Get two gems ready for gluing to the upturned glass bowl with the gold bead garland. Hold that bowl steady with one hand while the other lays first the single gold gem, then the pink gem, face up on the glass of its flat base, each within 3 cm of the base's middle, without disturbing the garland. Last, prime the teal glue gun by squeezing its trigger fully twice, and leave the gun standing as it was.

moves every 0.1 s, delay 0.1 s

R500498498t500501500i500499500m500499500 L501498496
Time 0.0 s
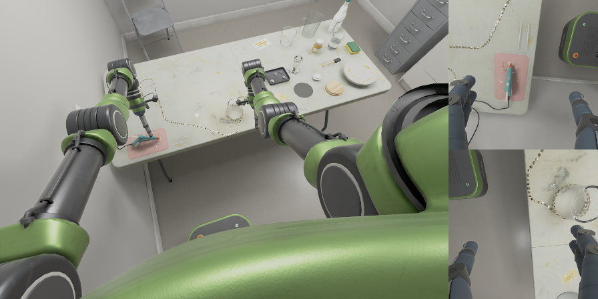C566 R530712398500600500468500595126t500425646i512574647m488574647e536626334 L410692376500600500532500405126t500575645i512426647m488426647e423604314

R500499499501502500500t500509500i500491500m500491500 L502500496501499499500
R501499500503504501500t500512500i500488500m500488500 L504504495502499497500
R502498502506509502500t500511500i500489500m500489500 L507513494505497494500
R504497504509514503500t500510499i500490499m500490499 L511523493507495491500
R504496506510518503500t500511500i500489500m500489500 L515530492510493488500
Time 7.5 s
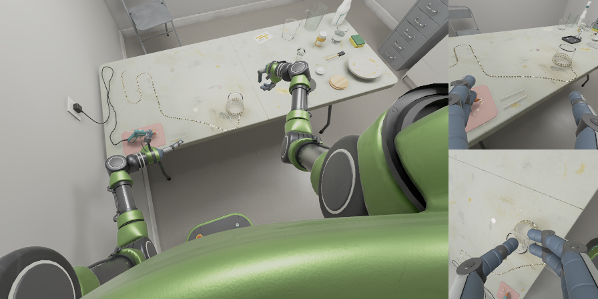C565 R544690429471591531562542434013t500484645i512514646m488514646e555639315 L430697356526543587596500472126t500575645i512426647m488426647e438654237

Re500524500 Le501525497
Re500525501 Le501526498
Re500525502 Le501526498
Re500525502 Le501527499
Re500525503 Le500527500
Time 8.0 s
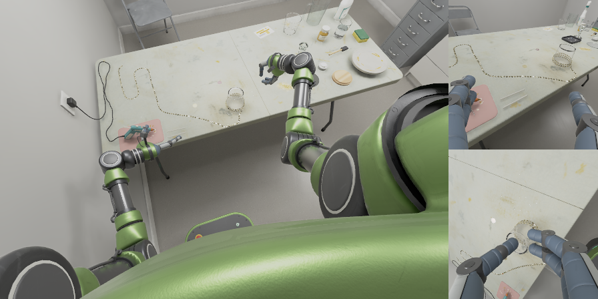C566 R548682427471591531562542434013t500484645i512514646m488514646e559642313 L434690354525543587596500472126t500575645i512426647m488426647e443657234

Re500525503 Le500527500
Re500524504 Le500527501
Re501524504 Le499527501
Re501524505 Le499527502
Re501524506 L500499499e499527502
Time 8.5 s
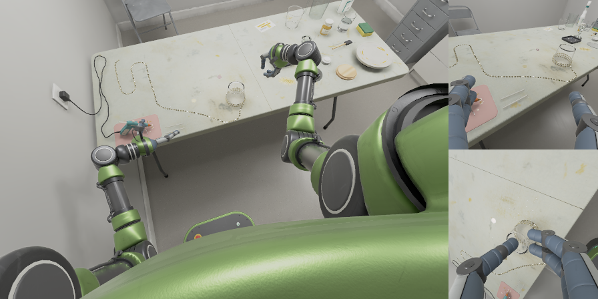C566 R546671426471591531562542434013t500484645i512514646m488514646e558641313 L433678354526543587596500471126t500575645i512426647m488426647e441657233

Re501523506 Le498527503
Re501523507 Le498527504
Re501523507 Le498527504
Re501522508 Le497527505
Re501522508 Le497527506
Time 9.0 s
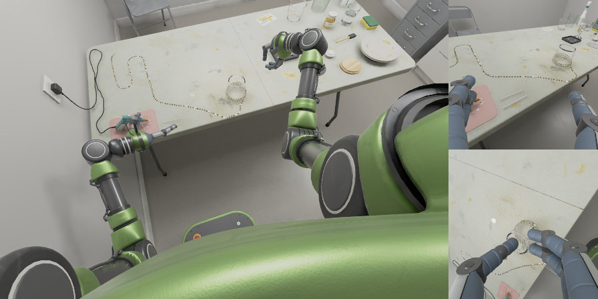C566 R548660426471591531562542434013t500484645i512514646m488514646e560641315 L434668353526543587596500471126t500575645i512426647m488426647e442657234

Re501522508 Le497527506
Re501521509 Le497527507
Re501521509 Le496527507
Re501520509 Le496527508
Re501520510 Le495526509
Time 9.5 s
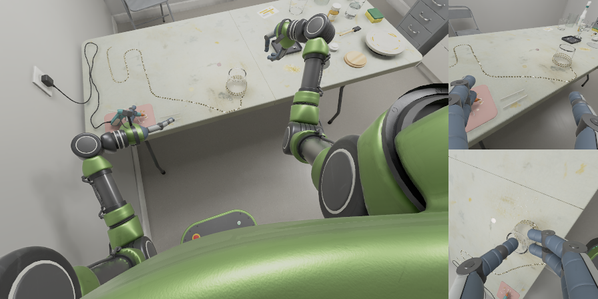C566 R545647424471591531562542434013t500484645i512514646m488514646e558635316 L432655351525543587596500472126t500575645i512426647m488426647e439653234

Re501519510 Le495526509
Re502519510 Le495526510
Re502519510 Le495526510
Re502518511 Le494526511
Re502518511 Le494525512
